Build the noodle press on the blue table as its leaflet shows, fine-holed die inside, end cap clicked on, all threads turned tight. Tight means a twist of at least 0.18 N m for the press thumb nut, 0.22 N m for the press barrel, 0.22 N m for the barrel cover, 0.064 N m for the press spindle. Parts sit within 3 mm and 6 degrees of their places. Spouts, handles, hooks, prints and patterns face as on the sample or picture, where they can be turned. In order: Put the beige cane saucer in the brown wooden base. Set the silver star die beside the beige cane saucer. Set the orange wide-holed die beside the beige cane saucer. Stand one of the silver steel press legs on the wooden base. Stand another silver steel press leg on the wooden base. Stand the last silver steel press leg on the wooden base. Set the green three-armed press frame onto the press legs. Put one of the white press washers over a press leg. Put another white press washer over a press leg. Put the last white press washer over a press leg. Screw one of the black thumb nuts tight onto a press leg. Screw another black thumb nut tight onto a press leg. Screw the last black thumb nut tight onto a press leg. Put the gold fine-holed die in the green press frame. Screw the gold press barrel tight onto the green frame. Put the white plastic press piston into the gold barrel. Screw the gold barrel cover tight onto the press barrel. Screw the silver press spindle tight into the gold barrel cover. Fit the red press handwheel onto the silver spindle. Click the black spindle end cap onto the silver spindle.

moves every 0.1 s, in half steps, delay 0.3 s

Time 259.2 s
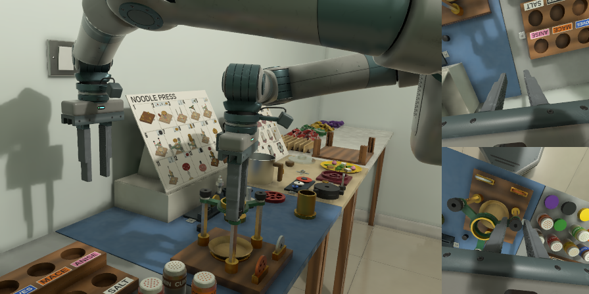C513 R511579425500600500477500403036e539516504 L433570447501600500443500418038e477478378

R503498502500352500500
R502496501500352500500
R504498501500352500500e499490502
R503496499500352500500
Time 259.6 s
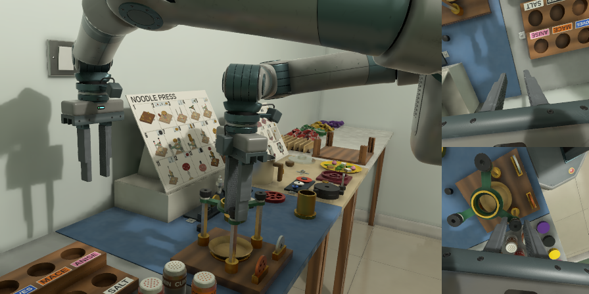C513 R511579425500600500552500415036e538512505 L433570447501600500443500418038e477478378

R502496501500352500500
R502496501500352500500
R502498501500352500500
R504498501500352500500
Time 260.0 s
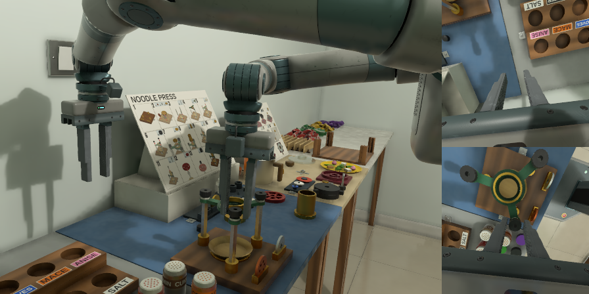C513 R511579425500600500597500477036e537508505 L432570447501600500443500418038e477478378

R504498501500352500500
R504496501500352500500
R503496499500352500500
R502498501500352500500
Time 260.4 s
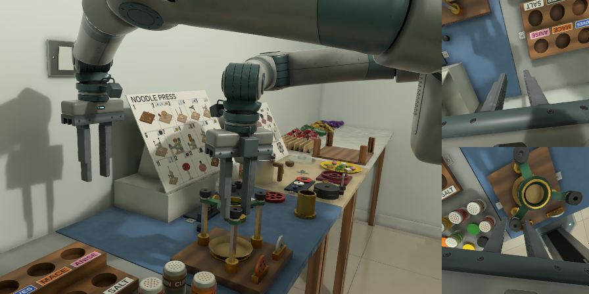C513 R511579425500600500585500552036e537505505 L433570447501600500443500418038e477478378

R502498501500352500500
R502498501498352499500e499480504
R503496499498352499500
R503496499497352501500
